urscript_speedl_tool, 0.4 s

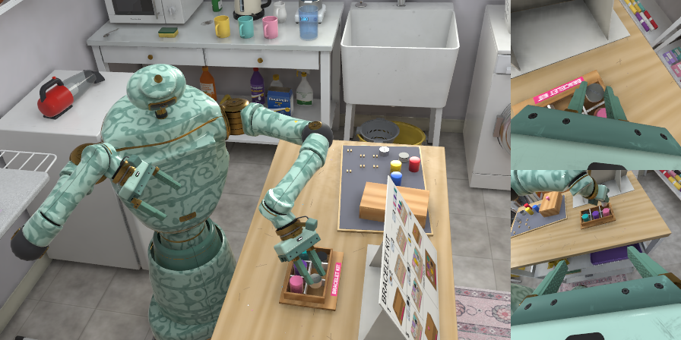R -309 912 1082, 77 62 -15, -22 3 -98, 110. L 66 1073 932, 42 75 -51, -78 1 -63, 32. Base. Camera 2013, -5 61 79, 100 8 0

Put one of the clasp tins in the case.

speedl(in_tool([0.000, 0.000, 0.000, 0.00, 0.00, 0.00]), a=5) # right
rq_move(0) # right
speedl(in_tool([-0.013, 0.001, 0.014, 0.00, 0.00, 0.00]), a=5) # left
rq_move(254) # left
set_base([0.000, 0.000, 0.000])
